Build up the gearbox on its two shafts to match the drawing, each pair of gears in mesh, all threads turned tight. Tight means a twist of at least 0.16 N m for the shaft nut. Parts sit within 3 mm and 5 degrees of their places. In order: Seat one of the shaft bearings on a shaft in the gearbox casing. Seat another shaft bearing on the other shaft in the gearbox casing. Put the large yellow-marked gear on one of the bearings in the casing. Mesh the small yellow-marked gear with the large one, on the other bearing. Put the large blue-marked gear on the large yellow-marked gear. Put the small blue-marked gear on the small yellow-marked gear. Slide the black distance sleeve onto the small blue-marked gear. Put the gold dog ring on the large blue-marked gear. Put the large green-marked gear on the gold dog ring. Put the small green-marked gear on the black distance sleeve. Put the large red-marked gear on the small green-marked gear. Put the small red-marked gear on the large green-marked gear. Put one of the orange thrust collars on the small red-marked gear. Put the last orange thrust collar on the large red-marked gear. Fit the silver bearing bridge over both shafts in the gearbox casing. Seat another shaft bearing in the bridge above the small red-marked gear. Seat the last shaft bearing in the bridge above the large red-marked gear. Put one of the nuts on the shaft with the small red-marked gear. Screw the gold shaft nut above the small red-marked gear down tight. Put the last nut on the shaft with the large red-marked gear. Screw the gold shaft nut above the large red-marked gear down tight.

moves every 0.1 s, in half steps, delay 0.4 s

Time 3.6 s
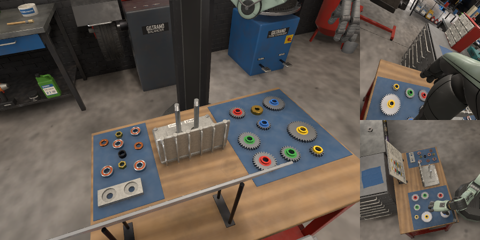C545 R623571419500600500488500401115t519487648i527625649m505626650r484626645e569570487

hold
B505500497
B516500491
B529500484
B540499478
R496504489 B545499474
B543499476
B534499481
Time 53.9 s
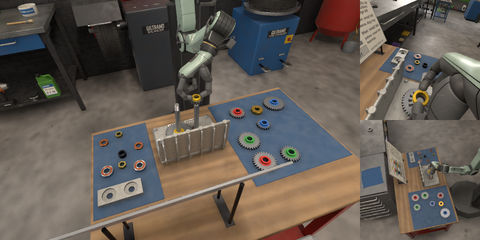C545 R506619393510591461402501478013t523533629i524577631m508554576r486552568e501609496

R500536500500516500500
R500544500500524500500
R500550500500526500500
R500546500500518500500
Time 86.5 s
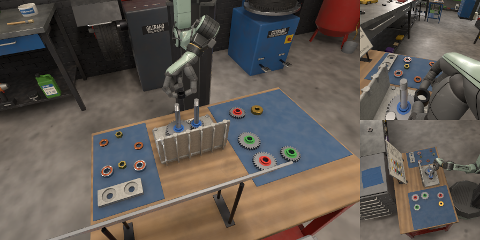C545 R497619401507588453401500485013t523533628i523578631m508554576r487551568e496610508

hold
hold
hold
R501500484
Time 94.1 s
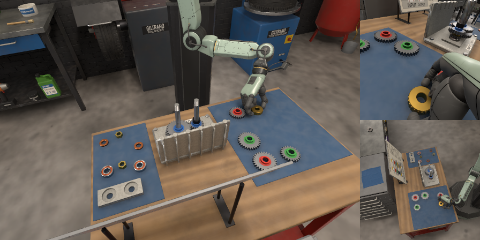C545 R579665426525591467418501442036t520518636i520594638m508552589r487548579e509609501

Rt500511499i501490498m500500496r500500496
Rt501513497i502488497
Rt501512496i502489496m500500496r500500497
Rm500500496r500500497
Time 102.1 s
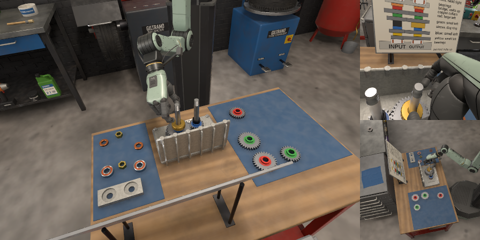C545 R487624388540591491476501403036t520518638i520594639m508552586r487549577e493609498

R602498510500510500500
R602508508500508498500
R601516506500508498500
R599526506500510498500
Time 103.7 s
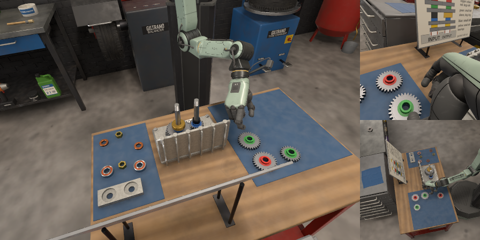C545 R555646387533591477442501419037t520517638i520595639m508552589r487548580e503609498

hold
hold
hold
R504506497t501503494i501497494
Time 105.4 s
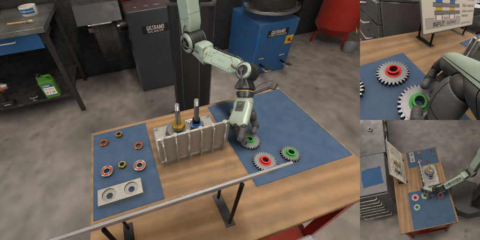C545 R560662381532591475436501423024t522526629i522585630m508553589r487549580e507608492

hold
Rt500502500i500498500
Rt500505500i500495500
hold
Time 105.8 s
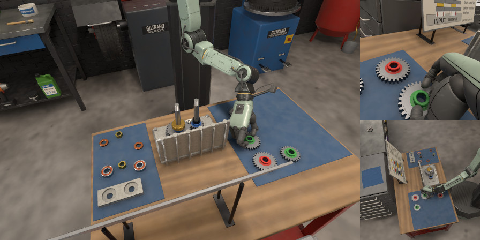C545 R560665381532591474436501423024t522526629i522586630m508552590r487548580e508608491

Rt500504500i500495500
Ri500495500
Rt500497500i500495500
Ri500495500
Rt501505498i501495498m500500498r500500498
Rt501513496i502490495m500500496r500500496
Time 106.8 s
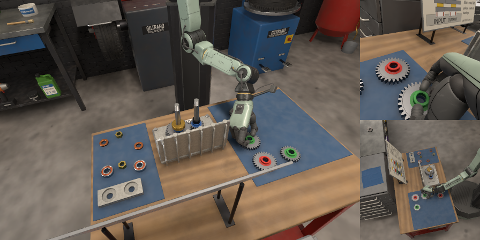C545 R560665381532591474436501423016t522530629i523577631m508552589r487548579e508608491

R500494500i503482491m500500496r500501497
R500486500t501516493m500500496r500501497
R500472500
R498460502m500500497r500501497
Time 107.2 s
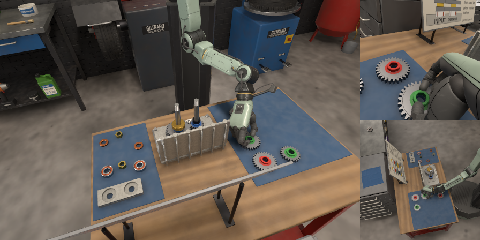C545 R560665381532591475436501423013t523533629i524578631m508552583r487548574e507608492

R495438507500498500500
R492418510502496500500t502517492m500501498r500501498
R484408511500494500500
R477402515500490500500m500502499r500501499
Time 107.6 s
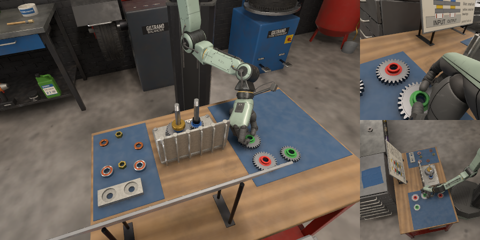C545 R560661381532591474436501423013t522532630i524577631m508552579r487550571e507608492

R465404517500488500500
R453410518500488500500
R442420514500488500500
R431426512500488502500
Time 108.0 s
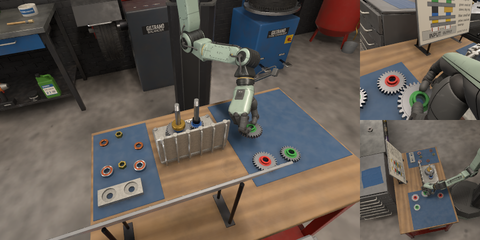C545 R557643384533591476439501421013t523532630i524576631m508553576r487551568e505608494

R422438508500488502500
R415446503500488500500
R408456501500488500500
R404464499500488500500
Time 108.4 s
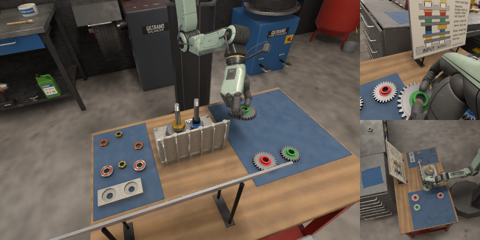C545 R546625388535591479447501416014t523533630i524576631m508554576r487551568e501609497

R403472497500488500500
R403480497500490502500
R402488498500490502500
R402494498500490500500
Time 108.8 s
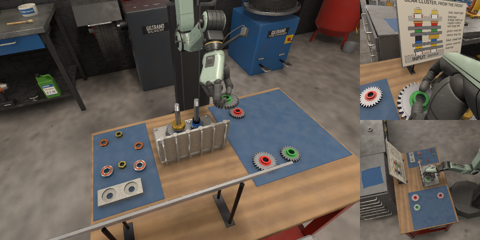C545 R527614389537591483455501411014t523533630i524576631m508554576r487551568e498609498

R403500497500490500500
R410504498500490502500
R431510502500494502500
R456512503500496502500
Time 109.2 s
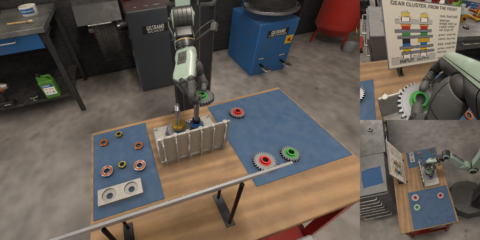C545 R505611388539591486463502407014t523533630i524576631m508554576r487551568e495609496

R480506502
hold
R500498500
hold
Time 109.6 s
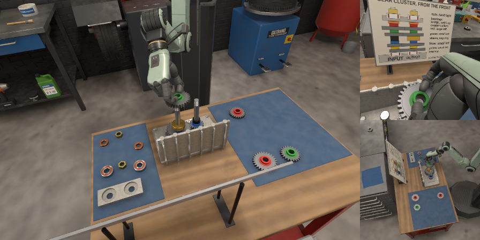C545 R489612388540591489469502405014t523533630i524576631m508554576r487551568e492609494

R502498500
R511502496
R517508492
R513514495
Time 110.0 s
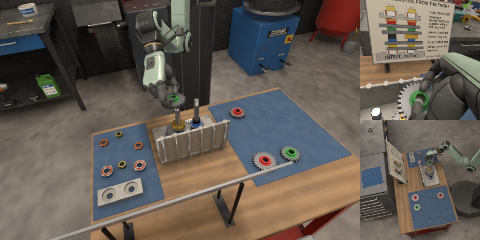C545 R486613388539591489470502405014t523533630i524576631m508554576r487551568e492609493

R504516499
R500518502t501517491i503484492
R498518502
R500518502
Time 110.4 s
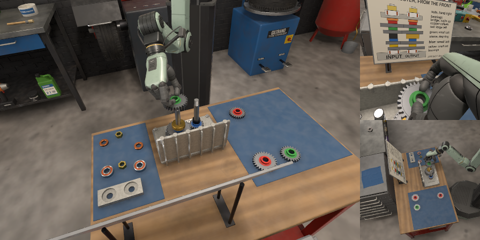C545 R488614387539591489470502405014t523533630i524576631m508554576r487551568e492609494

R500518500
R500524500
R500532500
R500546498
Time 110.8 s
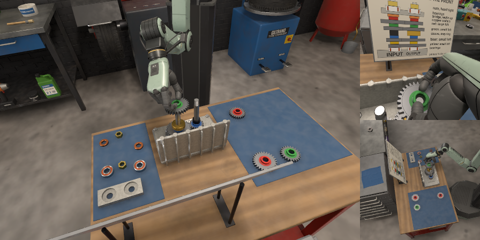C545 R489619387539591489470502405013t523533630i525577632m508554576r487551568e493609496

R500554498
R500556498
R500550500
R498534500
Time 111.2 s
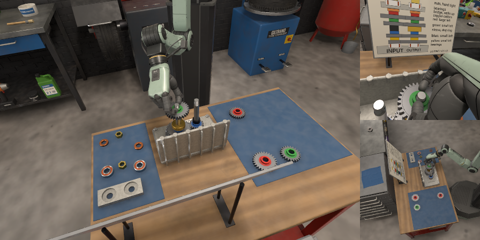C545 R489626387539591489470502405013t523533629i525577632m508554576r487551568e494609500

R498518498
hold
R500504500
R500504498500500500500
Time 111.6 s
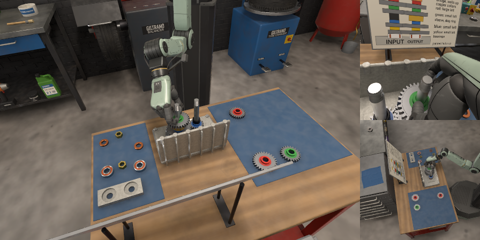C545 R489638387539591490470502405013t522533629i525577632m508554576r487551568e495610503

hold
R500506498t501512495i500487493
R500504498t500504498i500495498
Rt500499500i501500500
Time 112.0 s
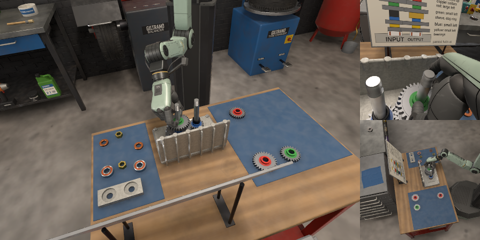C545 R489639387539591489470501405013t522533629i525577632m508554576r487551568e495610504

Ri501501500
Ri500502500
R500500500t500499500i500502500
R500498500t499497500i500504500
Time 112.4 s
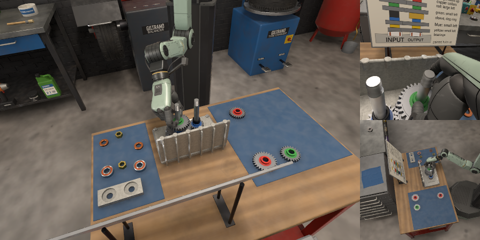C545 R489639387539591489470501405014t523533630i525577632m508554576r487551568e495610504

R498488500t499492501i499508500m500499504r500499503
R495476503i498508499m500498508r500497507
R485458507500502500500t500497499i498505499m500498509r500497508
R477438509500504500500t500501498m500499508r500499507
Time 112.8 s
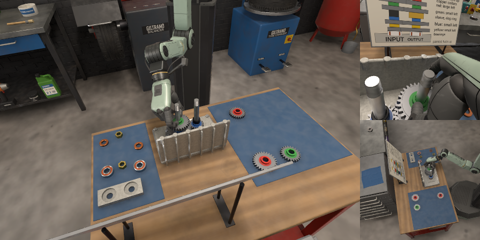C545 R489639387539591489470501405015t523532630i525578632m508554576r487551568e495610504

R480426510500508500500m500500505r500500505
R494422509502510500500i499500499m500500503
R531436502502512500500r500500502
R568456494502514500500m500500501
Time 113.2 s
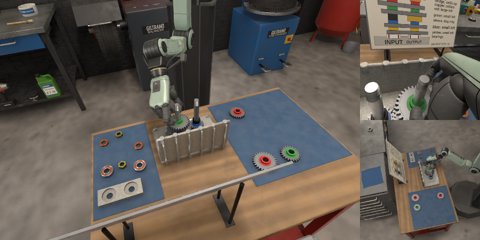C545 R487634388539591488469501405026t522524630i523586631m508552583r487548574e495610503

R589478488500516500500
R597494484500514500500
R599508484500512500500
R596514482500512500500
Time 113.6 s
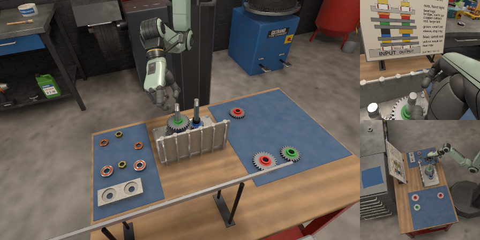C545 R487618389538591485462501408024t522526629i522587630m508552589r487548579e494609499

R596520482500512498500
R598526482500512498500
R598530482500514500500
R598532482500514500500
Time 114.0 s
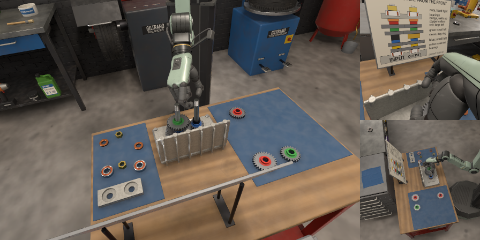C545 R511617386535592481450501413024t522526629i522587630m508552589r487548580e497609498

R596536482500514498500
R594538481500514498500
R594540481500514498500
R592542481500514500500
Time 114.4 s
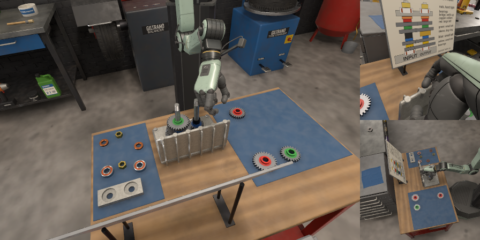C545 R532622381533592477441501419024t522526629i522587630m508552589r487548580e502608493

R590546481500514500500
R590548481500514498500
R586548482500514498500
R582548483500514500500
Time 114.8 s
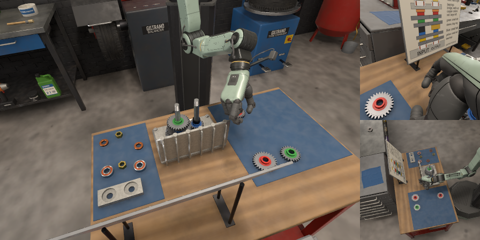C545 R551630377531591474433501425024t522526629i522587630m508552589r487548580e508607487

R574546483500514500500
R566542484500512500500
R560538485500510500500
R551530488500508498500
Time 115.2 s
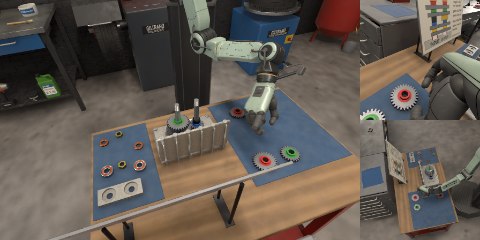C545 R573642372527591470424501435024t522526629i522587630m508552589r487548580e524601476

R539524492500506498500
R520514496
R506502499
R498498500502500500500
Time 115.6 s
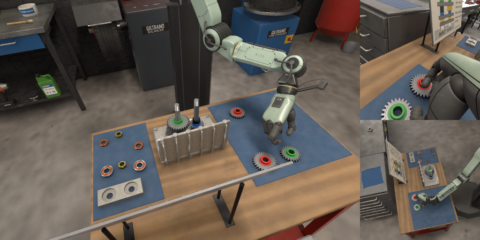C545 R586651369524591468419501441024t522526629i522587630m508552589r487548580e534594469

hold
R502502498
R507514493500504500500
R509526486500506500500
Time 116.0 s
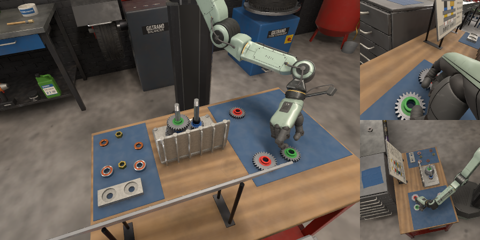C545 R592654368524591467417501444024t522526629i522587630m508552589r487548580e540590466

R511534483500506500500
R509536486500506500500
R505530493
R502522500
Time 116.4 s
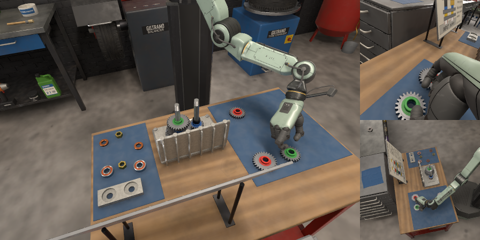C545 R592656367523591467417501445024t522526629i522587630m508552589r487548580e541589464

hold
R500502500
hold
hold
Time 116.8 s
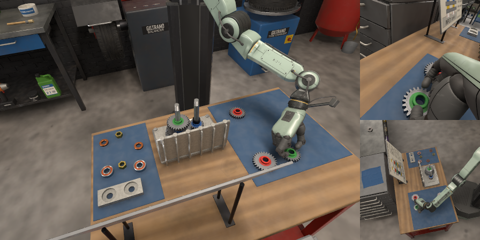C545 R594663364522591466415501448024t522526629i522587630m508552589r487548580e548581458

Rt500502500i500499500
Rt500505500i500496500
hold
Ri500496500
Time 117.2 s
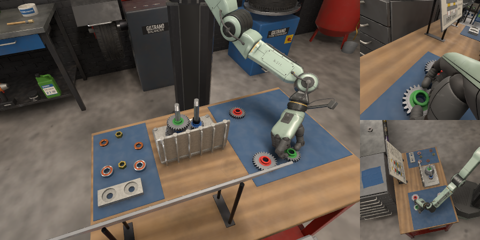C545 R594665364522591466415501448024t522526629i522587630m508552589r487548580e548580457

Rt500502500i500496500
Rt500498500i500496500
Rt500496500i500496500
Rt500497500i500496500
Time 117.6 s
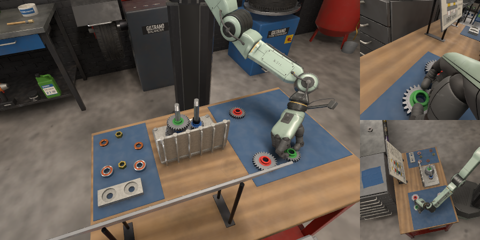C545 R594665364522591466415502448018t522530629i523583630m508552589r487548580e548580457

Ri500496500
Rt500502500i500499500
Rt501507499i501496498m500500498r500500498
Rt501512496i502491495m500500496r500500496
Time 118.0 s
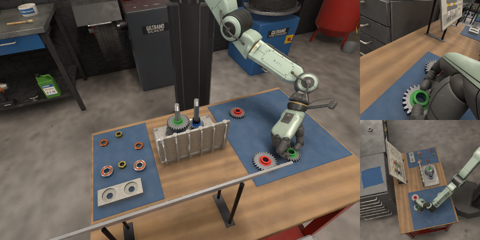C545 R594665364522591466415501448018t522528629i523578630m508552589r487548580e548580457

Rt501511496i502490495
Rm500500496r500500496
Rt501512496i502487495m500500496r500500497
Rm500500496r500500497
R500498500i502486494m500500496r500501497
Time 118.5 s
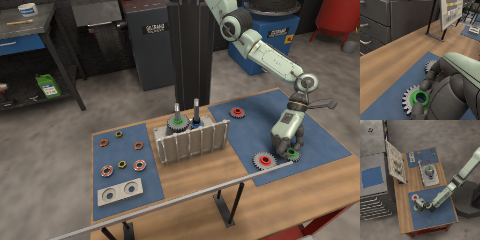C545 R594665364522591466415502448014t522532628i524577630m508552586r487549577e548580457

R500494500t501512495i503485493m500500496r500501497
R500484500t501513494i503484492m500500496r500501497
R496472501m500501497r500501497
R487464505500502500500
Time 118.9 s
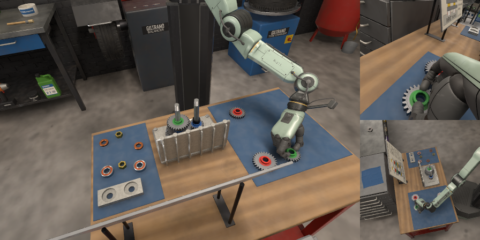C545 R594665364522591466415501448013t523533629i524577631m508552581r487549573e548580458

R473460510500504500500
R462456514m500501499r500501499
R454456516500504500500
R447454519498506500500
